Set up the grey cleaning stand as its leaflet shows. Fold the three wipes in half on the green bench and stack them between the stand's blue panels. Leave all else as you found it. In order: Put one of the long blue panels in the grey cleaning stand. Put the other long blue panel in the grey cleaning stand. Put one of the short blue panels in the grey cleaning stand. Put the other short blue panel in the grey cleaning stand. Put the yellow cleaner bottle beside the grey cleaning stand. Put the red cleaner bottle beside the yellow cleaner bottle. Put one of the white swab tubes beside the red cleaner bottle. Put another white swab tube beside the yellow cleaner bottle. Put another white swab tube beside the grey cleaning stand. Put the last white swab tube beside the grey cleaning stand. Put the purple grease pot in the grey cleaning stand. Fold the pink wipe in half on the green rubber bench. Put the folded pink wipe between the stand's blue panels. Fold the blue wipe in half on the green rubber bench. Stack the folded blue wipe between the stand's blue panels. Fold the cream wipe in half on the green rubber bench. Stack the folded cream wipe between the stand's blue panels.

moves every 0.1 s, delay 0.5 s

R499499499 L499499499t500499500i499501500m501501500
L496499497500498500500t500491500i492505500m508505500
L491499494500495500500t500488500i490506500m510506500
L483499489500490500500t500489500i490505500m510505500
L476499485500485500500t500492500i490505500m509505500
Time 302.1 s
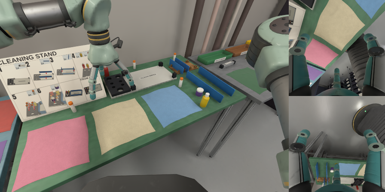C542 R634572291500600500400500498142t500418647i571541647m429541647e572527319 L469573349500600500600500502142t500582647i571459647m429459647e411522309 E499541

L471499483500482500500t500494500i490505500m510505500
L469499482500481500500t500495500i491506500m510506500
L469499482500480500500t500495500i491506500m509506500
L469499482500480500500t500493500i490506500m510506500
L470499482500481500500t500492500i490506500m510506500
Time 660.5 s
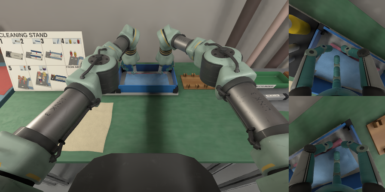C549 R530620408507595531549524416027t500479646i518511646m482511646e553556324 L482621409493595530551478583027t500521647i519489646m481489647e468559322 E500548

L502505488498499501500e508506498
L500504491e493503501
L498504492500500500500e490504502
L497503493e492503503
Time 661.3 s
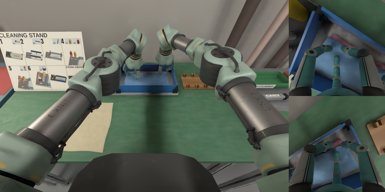C549 R530620408507595531549524416027t500479646i518511646m482511646e553556324 L485625403486596524550486585027t500521647i519489646m481489647e470561321 E500548

hold
Lm500501500
hold
hold
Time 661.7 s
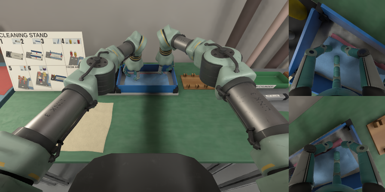C549 R530620408507595531549524416027t500479646i518511646m482511646e553556324 L485627402486596524551486585026t500521647i519489646m482489647e468561322 E500548

L499498493
L500498492
L500498491
L500499491m500499500
L500499491
L500499491
L500498493
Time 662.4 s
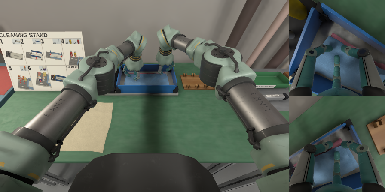C549 R530620408507595531549524416027t500479646i518511646m482511646e553556324 L485627402486596524551486585026t500521647i519489646m482490647e466561322 E500548

Lm499499500
hold
hold
L500499495
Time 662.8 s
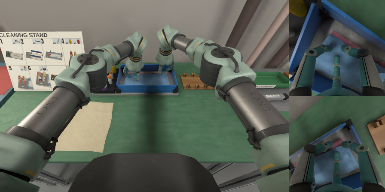C549 R530620408507595531549524416027t500479646i518511646m482511646e553556324 L486627400486596524551486585026t500521647i519489646m483490646e461560323 E500548

L501499493
L501498492
L501498492m499500501
L501498492
L501498493
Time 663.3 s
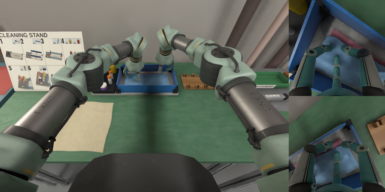C549 R530620408507595531549524416027t500479646i518511646m482511646e553556324 L486627400486596524551486585026t500521647i519489646m482489646e460559324 E500548

L501498494
L501497496
L500496497
L499493497
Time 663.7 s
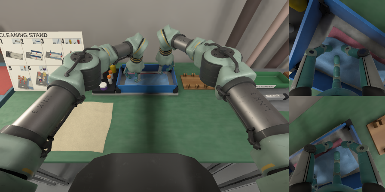C549 R530620408507595531549524416027t500479646i518511646m482511646e553556324 L487627398486596524551486585026t500521647i519489646m482490646e457559324 E500548

L498490497501500499500
L497486498501500498500
L495480499502501497500
L493474501502501497500
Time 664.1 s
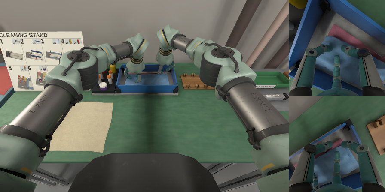C549 R530620408507595531549524416027t500479646i518511646m482511646e553556324 L487627397486596524551486585026t500521647i519489646m482490647e456558324 E500548

L491473501502501497500
L492477501502501497500
L495485500
hold
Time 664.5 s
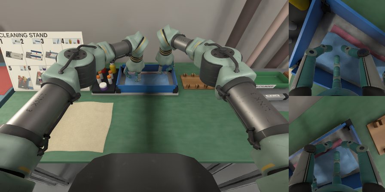C549 R530620408507595531549524416027t500479646i518511646m482511646e553556324 L487623397488596525551485585026t500521647i519489646m482490647e453555324 E500548

hold
hold
R500494496t500495500i504502500m496502500 L500493493499500500500t500504500i503498501m496498500
R500489495t500487500i511506500m489506500 L499485489498500500500t500513500i511494501m489494500
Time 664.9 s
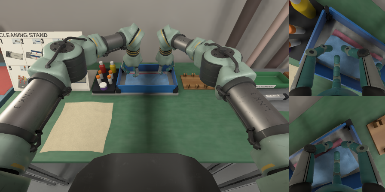C549 R530620408507595531549524416027t500479646i518511646m482511646e553556324 L484615398492596528551480584026t500521647i519489646m482490647e447551325 E500548

R500481492 L498475482497500500500i510494500
R500476489 L498471476497500499500
R500473484499500500500 L497473471496500499500
R500473478497500500500 L496478468496500499500
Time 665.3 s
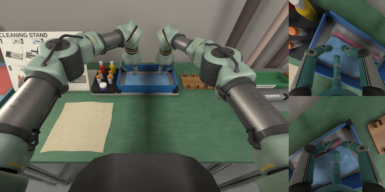C549 R530620408507595531549524416028t500478646i519511646m481511646e553556324 L484614398492596527551480584028t500522647i519489646m481489647e447550325 E500548

R500473467495500500500 L494487466495500500500m499499500
R500473457494500500500 L493495463495500500500e478496497
R500476448493500500500 L488502459494500501500e474501496
R501483443492500500500 L485506456494500501500
